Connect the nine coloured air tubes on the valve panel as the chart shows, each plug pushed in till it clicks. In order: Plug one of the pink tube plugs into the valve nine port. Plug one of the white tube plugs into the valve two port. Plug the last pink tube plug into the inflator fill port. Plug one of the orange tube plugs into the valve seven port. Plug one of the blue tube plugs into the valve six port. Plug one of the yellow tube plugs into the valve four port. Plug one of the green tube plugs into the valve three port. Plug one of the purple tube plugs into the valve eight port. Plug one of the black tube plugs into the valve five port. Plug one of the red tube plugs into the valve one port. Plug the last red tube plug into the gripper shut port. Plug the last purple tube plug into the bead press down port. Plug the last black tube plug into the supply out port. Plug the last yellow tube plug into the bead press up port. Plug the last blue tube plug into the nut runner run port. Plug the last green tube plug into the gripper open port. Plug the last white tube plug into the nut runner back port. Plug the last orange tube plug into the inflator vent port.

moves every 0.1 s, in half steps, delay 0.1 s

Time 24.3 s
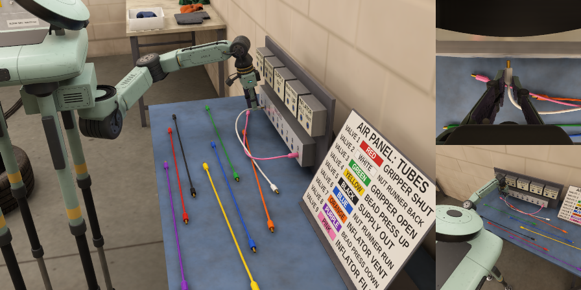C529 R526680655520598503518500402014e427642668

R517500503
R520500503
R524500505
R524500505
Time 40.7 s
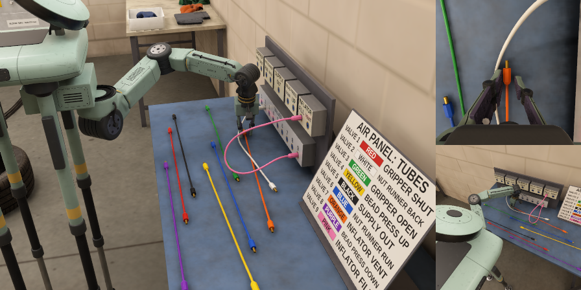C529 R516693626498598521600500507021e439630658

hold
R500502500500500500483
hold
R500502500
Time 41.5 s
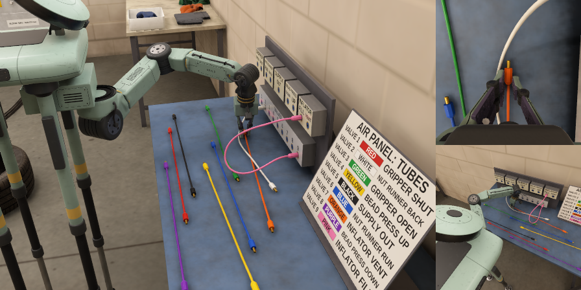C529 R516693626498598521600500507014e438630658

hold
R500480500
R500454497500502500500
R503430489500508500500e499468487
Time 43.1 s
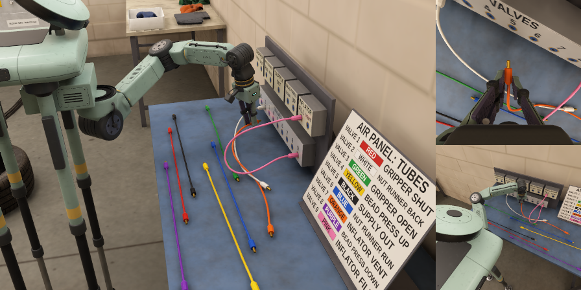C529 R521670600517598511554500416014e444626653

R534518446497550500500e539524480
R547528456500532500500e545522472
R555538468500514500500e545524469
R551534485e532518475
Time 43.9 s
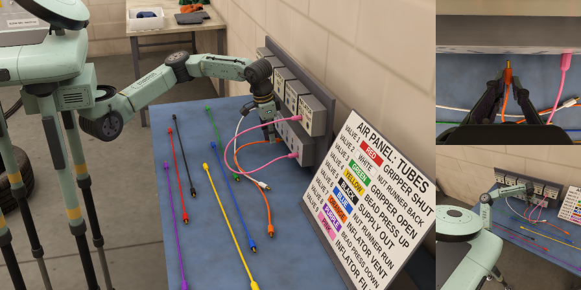C529 R536680587520598503518500402014e457634644

hold
hold
hold
hold
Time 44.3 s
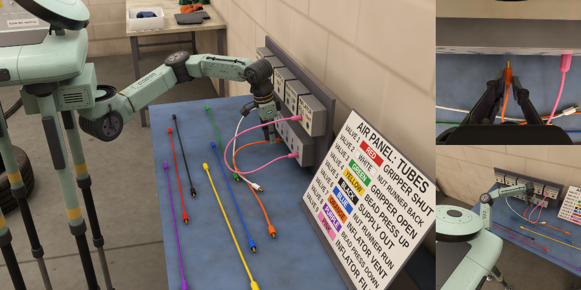C529 R536680587520598503519500402014e458634644

hold
hold
hold
R508500503
R517500506
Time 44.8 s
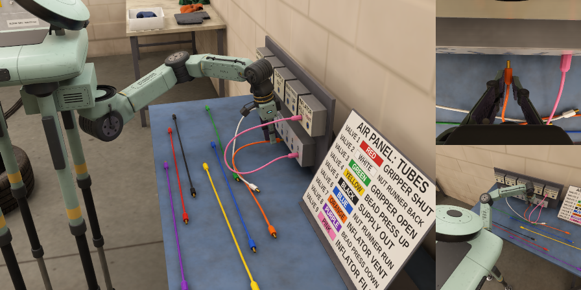C529 R536680587520598504519500402014e457634644

R520500506500502500500
R517500503
R517500503
R521500505
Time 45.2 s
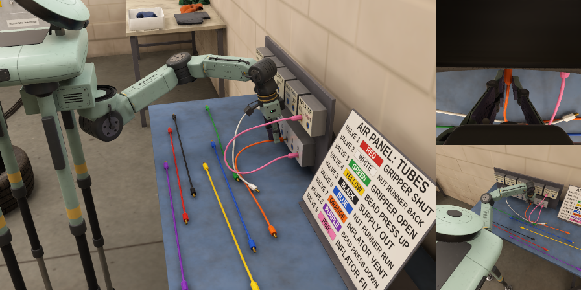C529 R540680588519598503518500402014e459635643

R524500505
R524500505
R523500503
R514500503
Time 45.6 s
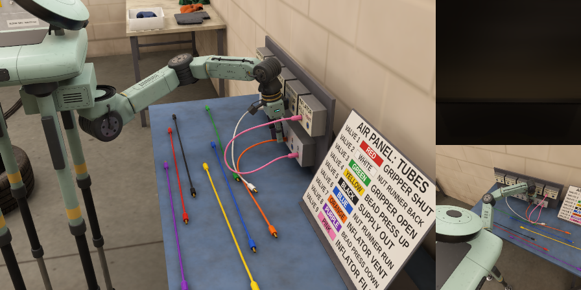C529 R543680589518598503518500402014e461636641

R507500502
R500500500
R497500500
hold
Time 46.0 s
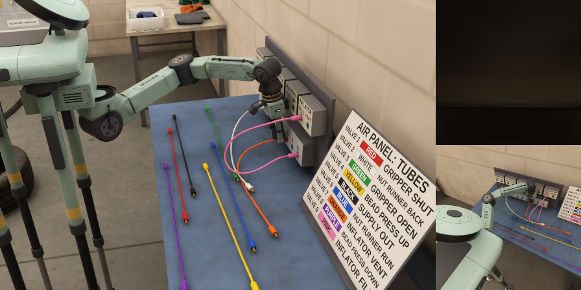C529 R543680589519598503518500402014e461636641

hold
R500500500500500500514
hold
hold
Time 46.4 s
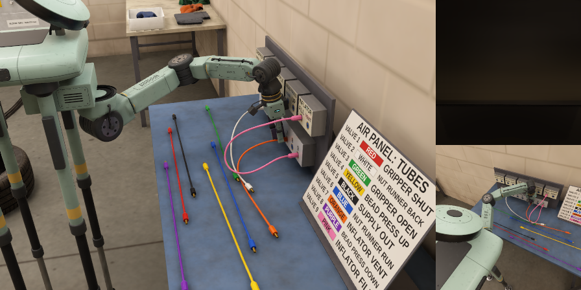C529 R543680589520598503518500402014e461636642

hold
hold
hold
R497496500
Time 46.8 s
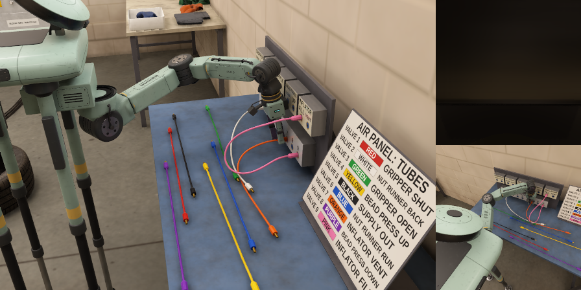C529 R543680589520598503518500402028e461636642

R487480498e491482503
R473460501500498500500
R449450507500496500500
R430452514500490500500
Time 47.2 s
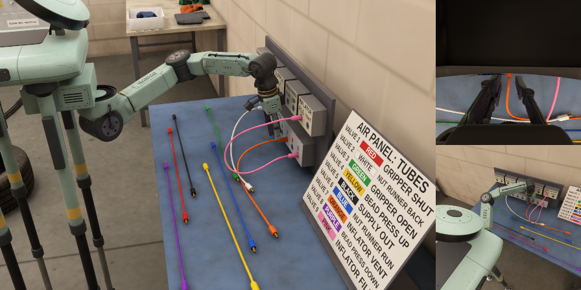C529 R539674589520598504519500402028e459633642

R424464519501470501500e454466530
R430478519501452501500e457464521
R439488519499442501500e464468515
R446494518499436501500e470472509
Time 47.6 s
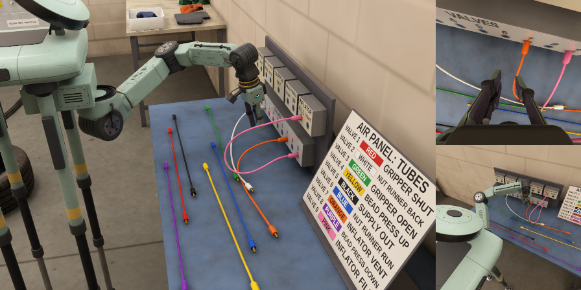C529 R523667593519598509543500410028e449626649

R450498517500436503500e474472505
R450498517501436501500e474472505
R449498518500436500500e476478506
R447498517500436500500e484502512
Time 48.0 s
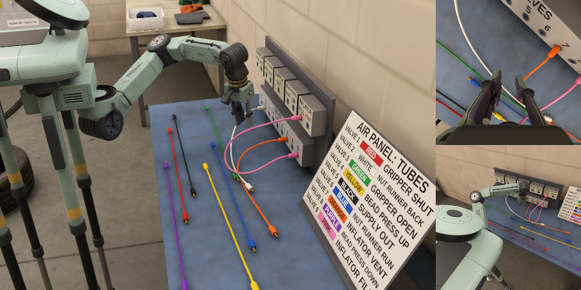C529 R512667596513598516580500440028e443620651

R450500517500436503500e487506512
R450502517500436503500
R447502517500438500500
R443506518500440500500
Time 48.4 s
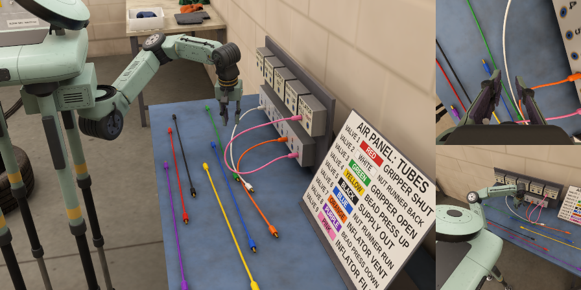C529 R501667600504598520599500484028e438619653

R440514521501450501500
R440522521501464501500
R456530514499482501500e464500517
R474536508499494501500e480508514
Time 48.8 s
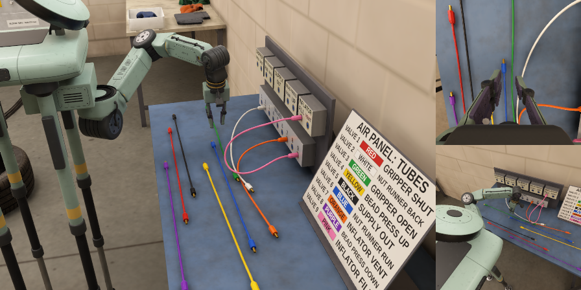C529 R488670604497598521599499516028e429617657

R489524502
hold
R500500500
hold
R500506500
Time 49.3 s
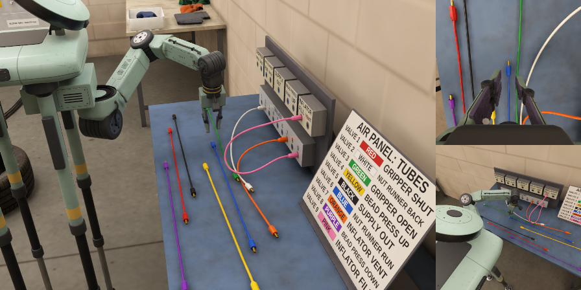C529 R486674605497598520598500517028e426618659

R499530499500498500500
R499556499
R499570499
R499568499500498500500
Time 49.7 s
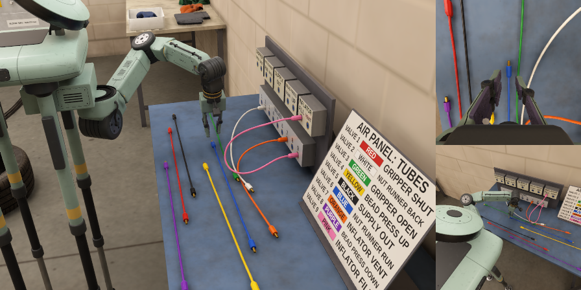C529 R486681605496598520598500518028e428620660

R499552499
R499532499500500500500
R500518500
R501510501500500500490
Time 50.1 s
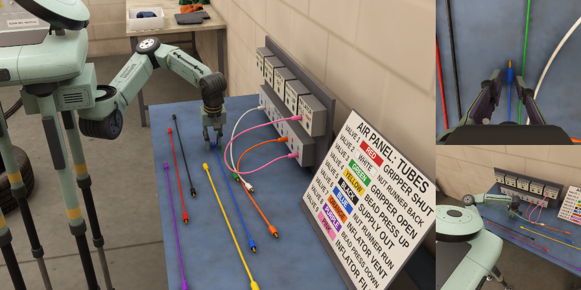C529 R485692605496598520598500519028e430625661

R504504502e501498499
R507504502e500492497
Re501496499
R504502502500500500482
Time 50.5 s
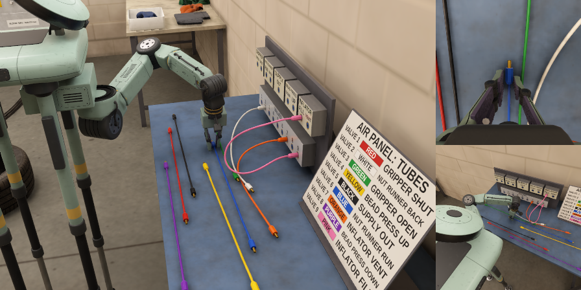C529 R486693605496598520598501519019e430625661

hold
hold
hold
hold
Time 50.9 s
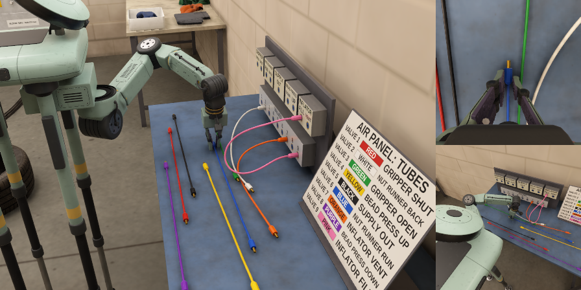C529 R486693605495598520598501519015e430625661

hold
hold
hold
R500478500
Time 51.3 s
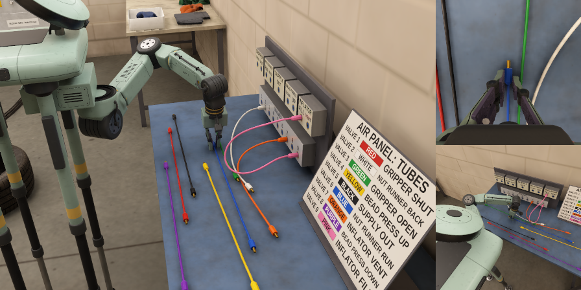C529 R486693605495598520598501519014e430625661

R503452500501502499500
R510430499500510500500
R519422496500522500500
R528432495500540500500
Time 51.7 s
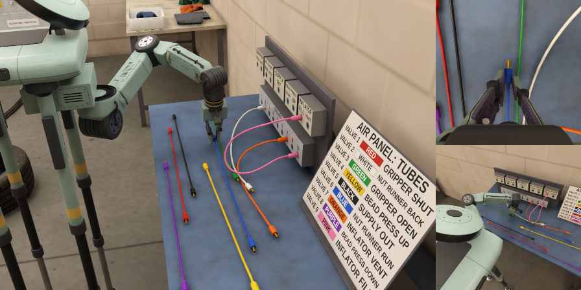C529 R487684605497598520599500516014e429622660

R534448495500556500500e512496492
R540464493500562500500e514506495
R544474491500562500500e520516498
R547484491499564501500e524524499
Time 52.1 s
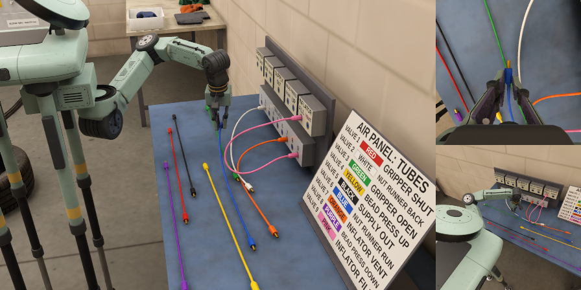C529 R494672603504598520598500479014e431621658

R550492492499564499500e524526499
R551498490499566499500e524528499
R548500490500564500500e523526498
R550504492500566500500e524530496
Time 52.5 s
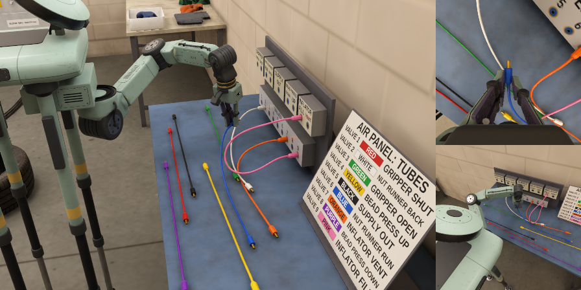C529 R505670602512598515577500436014e437626658

R553508494500566500500e523532498
R555512495499562499500e526530495
R562516496499558499500
R571526499500540500500
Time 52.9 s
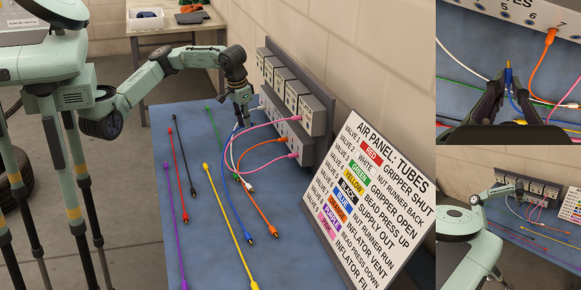C529 R516671600517598507538500408014e443633657

R574536502500520500500
R564534503501508499500
R544528506e522512485
R521516505e506502495
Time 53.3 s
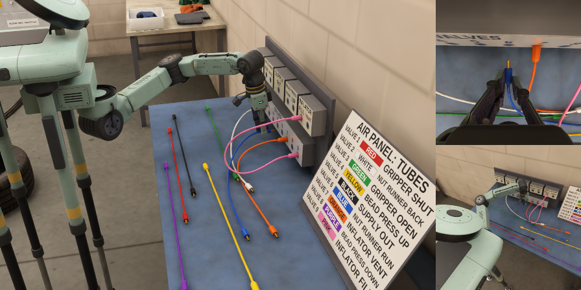C529 R531678600518598503519500402014e451639652

hold
hold
R500498500
hold
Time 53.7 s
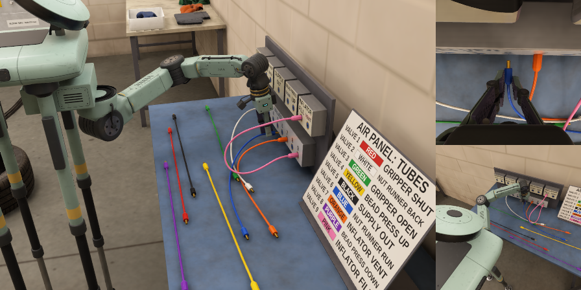C529 R534680601519598504519500402014e452639652

R507500502
R515500505499502499500
R518500505
R517500503
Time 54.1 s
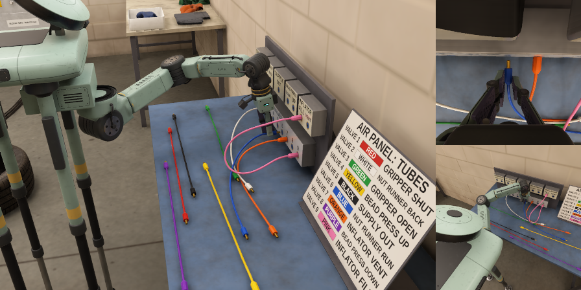C529 R536680601519598503518500402014e453640651

R518500502
R523500503
R524500505
R523500503
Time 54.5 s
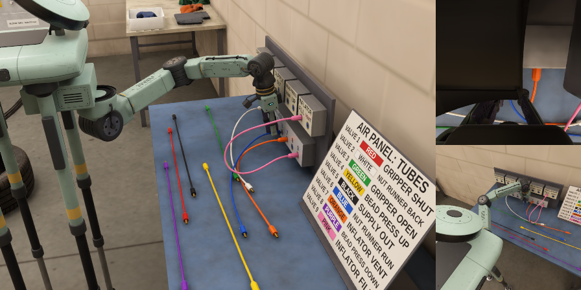C529 R539680602518598503518500402014e455640649

R523500503
R514500500
R506500500
R499500499
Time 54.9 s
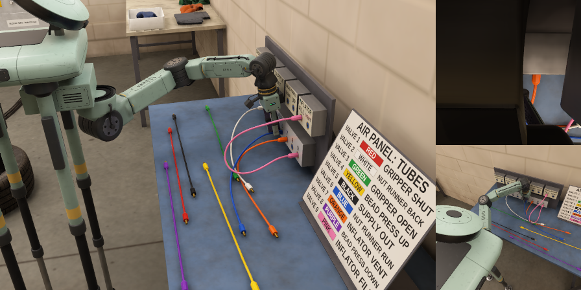C529 R541680602519598503518500402014e456641648

hold
R499500499
hold
hold
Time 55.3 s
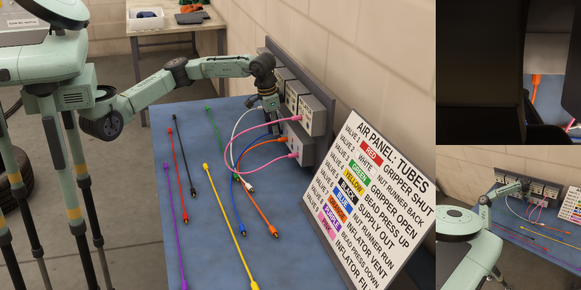C529 R541680602519598503518500402014e455641649

R499498499500500500514
hold
hold
hold
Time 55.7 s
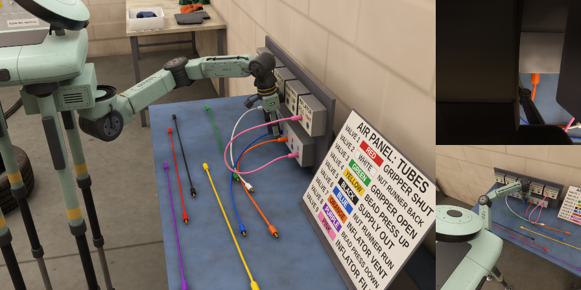C529 R540680602519598503519500402024e455640649

hold
hold
R493490498e496488501
R482470495e491478503
R461452485500498500500e484472507
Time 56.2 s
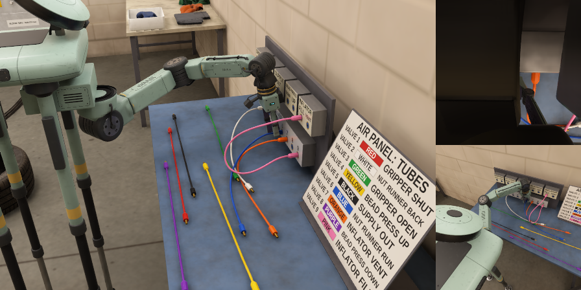C529 R540679602519598503518500402028e455640649

R436446470500494500500e477470511
R423456460499482501500e476468509
R423470457499462501500e480464502
R430486458501448501500
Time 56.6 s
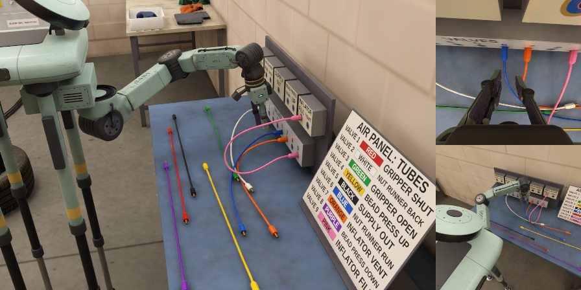C529 R528669596519598504525499403028e450633651

R439494464501440501500
R443496466499438501500
R442498464499436501500e498464483
R443498463500436500500e499460479
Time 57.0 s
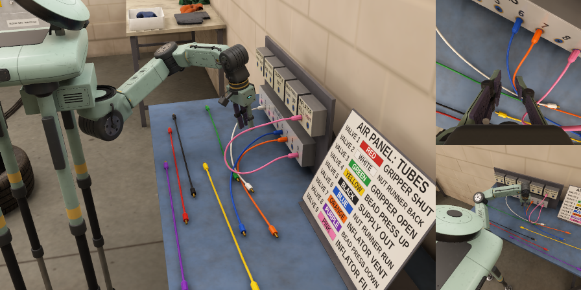C529 R514667588516598512562499422028e448626649

R444498464501436501500e501462477
R444500464500436503500e501464477
R443500463500436500500e498464477
R442500464500438500500e499470479
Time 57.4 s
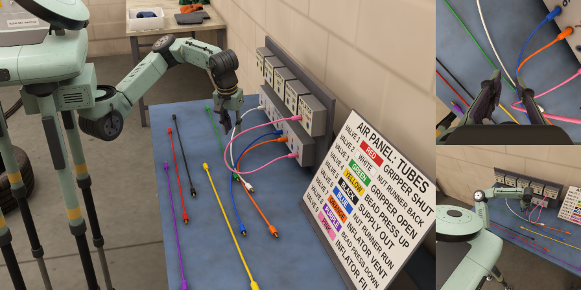C529 R501667580508598518591500459028e448618645

R440502463500438500500e512494483
R438508460499444501500e515500486
R433518458500460503500
R442528464501476501500
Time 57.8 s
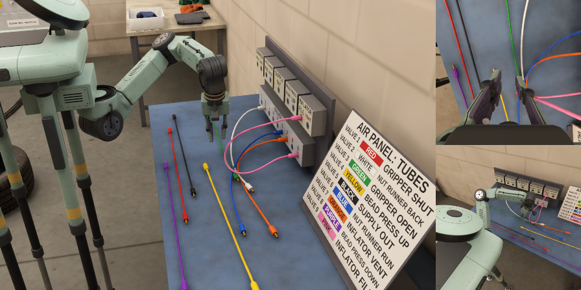C529 R488667572500598520600499503028e449614641

R464536476500490500500e502494493
R485532490e497494497
R496516498
hold
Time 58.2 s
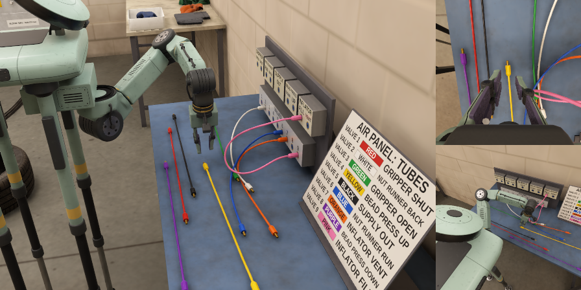C529 R480674567498598521599499514028e450612639

hold
hold
hold
R501530499500498500500e497492497
R501560499499496501500e496484490
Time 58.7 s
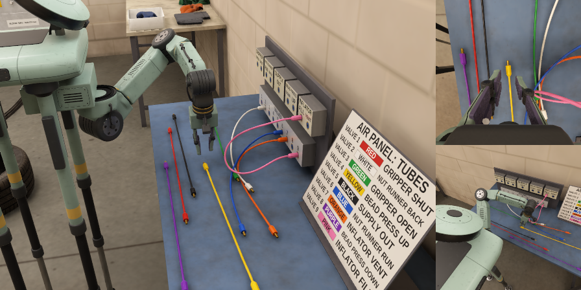C529 R479674567498598521599500514028e450612639

R501574501e496480484
R501568501500498500500e499482484
R501548501e503492489
R501532501e503498494
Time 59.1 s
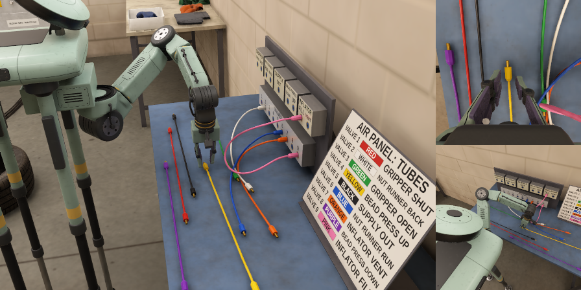C529 R480689567496598521599500516028e449608636

R500516500e501500499
R500510500499500501500e500502500
hold
hold
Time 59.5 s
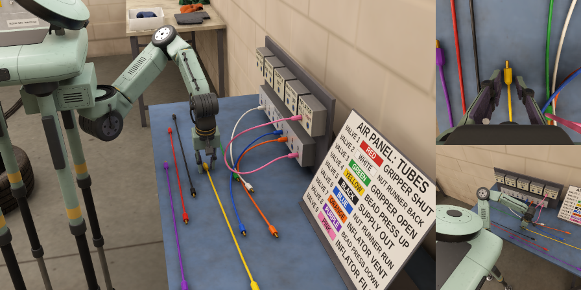C529 R480693567496598520599501516028e450608635

hold
R500502500500500500472
hold
hold
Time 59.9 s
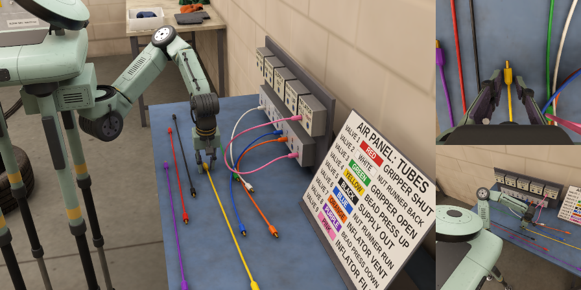C529 R480693567495598520599501516025e450608635

hold
hold
hold
hold
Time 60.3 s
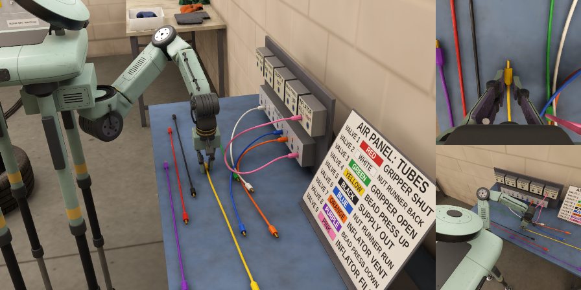C529 R480693567496598520599501516014e450609635

hold
hold
hold
R500476500501500499500e496498504
R501448501e493504513
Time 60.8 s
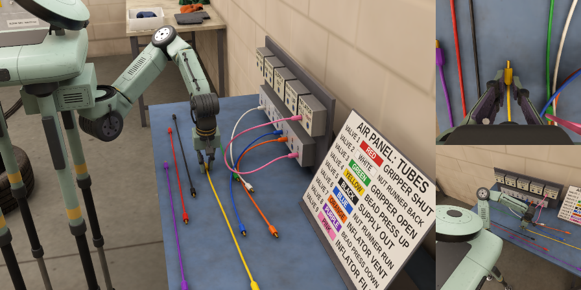C529 R480693567496598520599501516014e450609635

R508424514500506500500e496528531
R518412530500514500500e495536538
R528426548500530500500
R538444561501544501500
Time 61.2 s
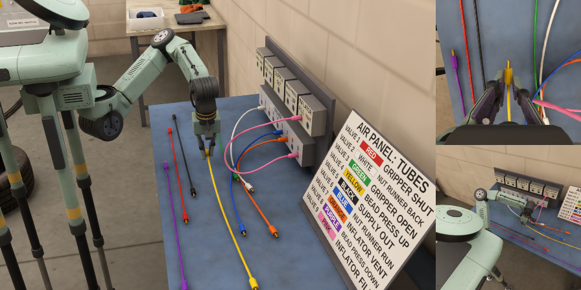C529 R482679570498598520599500511014e448613641

R542466568501554501500
R540484566501556499500
R542494568501558499500
R542498568501560499500e466528540
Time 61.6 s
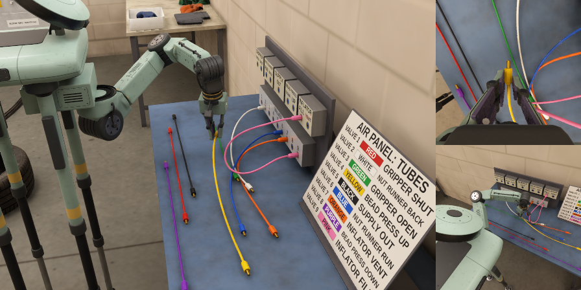C529 R490670583505598519597500474014e443620650

R540500566500560500500e462522536
R539500565500558500500e468534536
R540500566500558500500e474544533
R540502566500558500500e476546530
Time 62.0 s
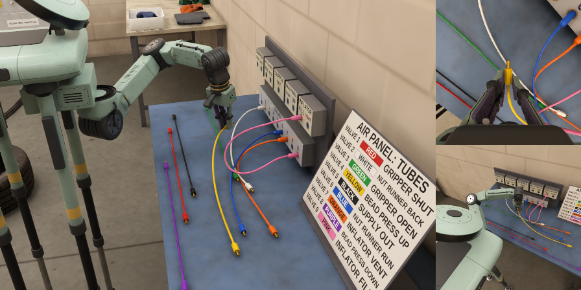C529 R499670598513598515576500435014e436627658

R540502566500558500500e478542526
R545504565501558499500e481532521
R555510567501554499500e481508512
R562518568500546500500e491504505
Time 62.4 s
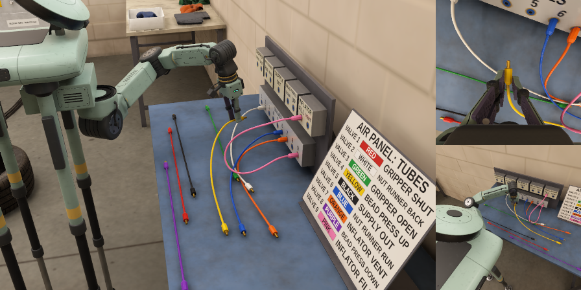C529 R508670612517598508541500409014e432636664

R570528563500530500500e514518498
R574536549500514497500e529526492
R563536532e533520488
R548530516e526514489
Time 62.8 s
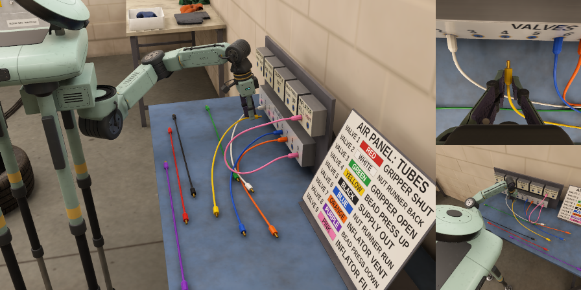C529 R523676626518598503519499402014e434639664

R524516505501500499500
R507506499
hold
hold
